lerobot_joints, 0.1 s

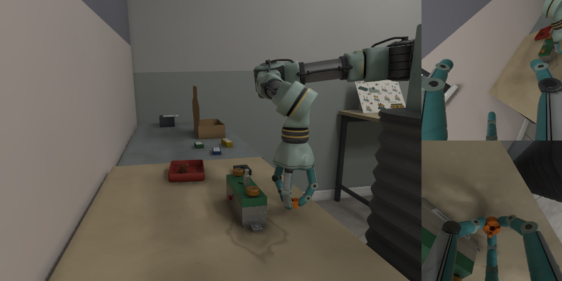R joints 84 31 -100 115 -130 97 128, 420 -106 38, 0 0 -100, -32 95 0, 24, tips 0 -20 145, 18 10 146, -17 10 146. L joints -20 61 41 138 -97 44 -124, 417 309 325, 79 -61 -11, -61 -76 -21, 142, tips 0 82 147, 71 -41 147, -71 -41 147. Torso joints 422. Base. Camera 725 466 337, -18 -96 -23, -98 19 -2
{"right_j1.pos": 83.7, "right_j2.pos": 30.7, "right_j3.pos": -99.6, "right_j4.pos": 115.3, "right_j5.pos": -130.3, "right_j6.pos": 96.9, "right_j7.pos": 127.9, "right_grip.pos": 17, "right_thumb_x.pos": 0.0, "right_thumb_y.pos": -19.9, "right_thumb_z.pos": 145.2, "right_index_x.pos": 17.9, "right_index_y.pos": 10.1, "right_index_z.pos": 145.6, "right_middle_x.pos": -16.7, "right_middle_y.pos": 10.2, "right_middle_z.pos": 145.7, "left_j1.pos": -20.4, "left_j2.pos": 61.2, "left_j3.pos": 41.2, "left_j4.pos": 137.6, "left_j5.pos": -96.6, "left_j6.pos": 44.3, "left_j7.pos": -123.9, "left_grip.pos": 100, "left_thumb_x.pos": 0.0, "left_thumb_y.pos": 82.0, "left_thumb_z.pos": 146.6, "left_index_x.pos": 71.1, "left_index_y.pos": -41.1, "left_index_z.pos": 146.5, "left_middle_x.pos": -71.1, "left_middle_y.pos": -41.0, "left_middle_z.pos": 146.5, "t1.pos": 422.0, "forward.pos": 0.0, "left.pos": 0.0, "turn_left.pos": 0.0}

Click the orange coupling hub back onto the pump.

{"right_j1.pos": 88.9, "right_j2.pos": 31.5, "right_j3.pos": -97.4, "right_j4.pos": 113.8, "right_j5.pos": -125.2, "right_j6.pos": 99.9, "right_j7.pos": 123.2, "right_grip.pos": 7, "right_thumb_x.pos": 0.0, "right_thumb_y.pos": 6.0, "right_thumb_z.pos": 130.3, "right_index_x.pos": -16.2, "right_index_y.pos": -9.3, "right_index_z.pos": 119.6, "right_middle_x.pos": 16.1, "right_middle_y.pos": -9.2, "right_middle_z.pos": 119.9, "left_j1.pos": -20.4, "left_j2.pos": 61.2, "left_j3.pos": 41.2, "left_j4.pos": 137.6, "left_j5.pos": -96.6, "left_j6.pos": 44.3, "left_j7.pos": -123.9, "left_grip.pos": 100, "left_thumb_x.pos": 0.0, "left_thumb_y.pos": 82.0, "left_thumb_z.pos": 146.6, "left_index_x.pos": 71.1, "left_index_y.pos": -41.1, "left_index_z.pos": 146.5, "left_middle_x.pos": -71.1, "left_middle_y.pos": -41.1, "left_middle_z.pos": 146.5, "t1.pos": 422.1, "forward.pos": 0.1, "left.pos": 0.1, "turn_left.pos": 0.0}
